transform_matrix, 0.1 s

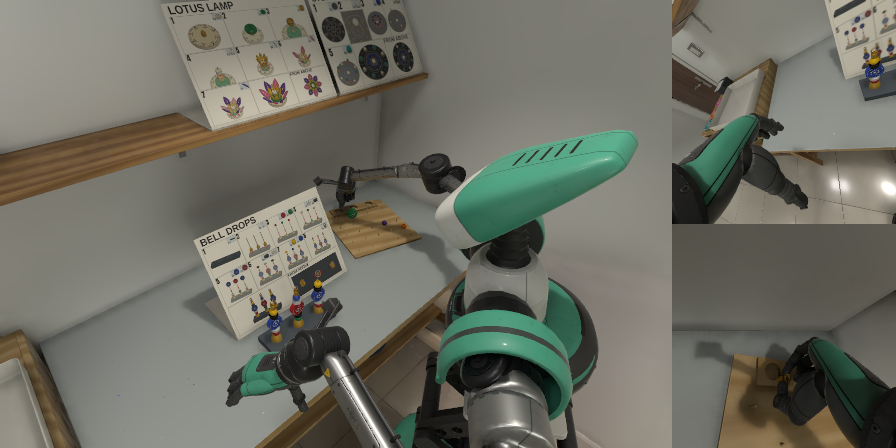R 581 -627 42, 1 -1 -100, 31 -95 1, 2, tips 17 34 106, 18 58 108, 6 44 68, -9 41 60, -21 41 54. L 416 299 231, -1 0 -100, -100 0 1, 96, tips 15 12 123, 21 -106 124, 4 -106 125, -13 -107 122, -28 -104 102. Base. Camera 180 654 883, 26 -78 -56, -95 -31 0
right matrix: 0.951 0.310 0.008 0.581 0.310 -0.951 -0.007 -0.627 0.006 0.009 -1.000 0.042; gripper: 0.002; thumb: 0.017 0.034 0.106; index: 0.018 0.058 0.108; middle: 0.006 0.044 0.068; ring: -0.009 0.041 0.060; little: -0.021 0.041 0.054
left matrix: -0.001 -1.000 -0.008 0.416 -1.000 0.001 0.004 0.299 -0.004 0.008 -1.000 0.231; gripper: 0.096; thumb: 0.015 0.012 0.123; index: 0.021 -0.106 0.124; middle: 0.004 -0.106 0.125; ring: -0.013 -0.107 0.122; little: -0.028 -0.104 0.102
base: 0.000 0.000 0.000

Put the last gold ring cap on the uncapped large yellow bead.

right matrix: 0.906 0.423 0.012 0.555 0.423 -0.906 0.003 -0.588 0.012 0.002 -1.000 0.069; gripper: 0.000; thumb: 0.017 0.035 0.106; index: 0.019 0.055 0.106; ring: -0.010 0.041 0.060; little: -0.020 0.040 0.055
left matrix: -0.001 -1.000 -0.007 0.415 -1.000 0.001 0.004 0.299 -0.004 0.007 -1.000 0.231
